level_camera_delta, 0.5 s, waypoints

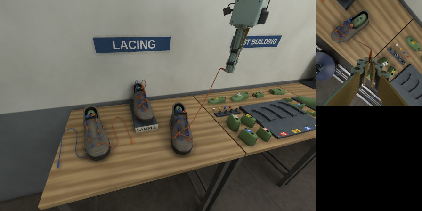R 322 204 609, 1 100 3, 61 -3 79, 5. Camera 585, 2 56 83, 100 -3 0

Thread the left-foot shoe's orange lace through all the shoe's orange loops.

R532407530497536501495
